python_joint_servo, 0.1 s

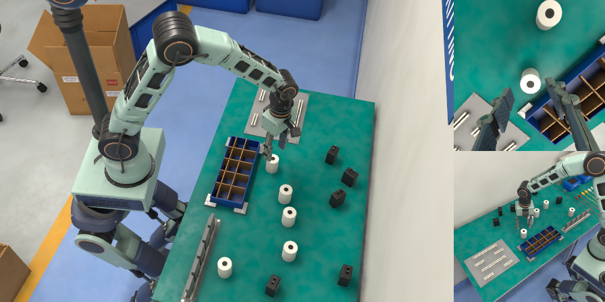R joints -8 25 13 110 -7 46 63, 463 144 909, 0 1 -100, -63 -78 -1, 56. Torso joints 317. Base. Camera 405 -733 2000, -7 61 -79, 99 11 0
arm.servo_j([-0.134, 0.429, 0.221, 1.914, -0.117, 0.804, 1.101])
arm.gripper.move(0.056)
torso.move(0.317)
base.move(0.000, 0.000, 0.000)

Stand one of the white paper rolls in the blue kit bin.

arm.servo_j([-0.140, 0.442, 0.218, 1.921, -0.122, 0.783, 1.106])
